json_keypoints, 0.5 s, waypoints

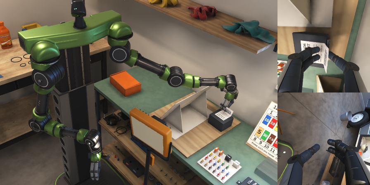R 366 -152 -27, 51 -38 -77, 46 -64 62, 19, tips 0 -19 145, 12 18 147, -12 18 146. L 528 783 118, -2 -12 -99, 6 99 -13, 17, tips 0 17 145, 12 -18 146, -12 -16 146. Base. Camera 1261 -671 1315, -60 54 -59, 64 77 5
{"right": {"points": [304.5, -106.4, 66.0, 356.5, -139.2, -39.0, 374.8, -164.3, -14.7], "thumb": [0.0, -18.6, 145.2], "index": [11.5, 17.8, 146.8], "middle": [-11.5, 18.0, 146.3]}, "left": {"points": [530.2, 797.6, 237.0, 529.4, 801.2, 115.6, 527.1, 764.2, 120.3], "thumb": [0.0, 17.2, 145.4], "index": [11.5, -18.2, 146.2], "middle": [-11.5, -16.4, 146.5]}, "base": [0.0, 0.0, 0.000]}

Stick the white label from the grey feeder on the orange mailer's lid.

{"right": {"points": [304.5, -106.4, 66.0, 356.2, -139.0, -39.2, 374.9, -164.5, -14.4], "thumb": [0.0, -18.8, 145.3], "index": [11.5, 18.2, 146.9], "middle": [-11.5, 18.1, 146.3]}, "left": {"points": [529.5, 797.0, 237.7, 529.3, 795.6, 117.0, 527.8, 769.1, 120.2], "thumb": [0.0, 11.8, 145.1], "index": [11.5, -12.9, 146.2], "middle": [-11.5, -12.2, 146.3]}, "base": [0.1, 0.1, 0.000]}
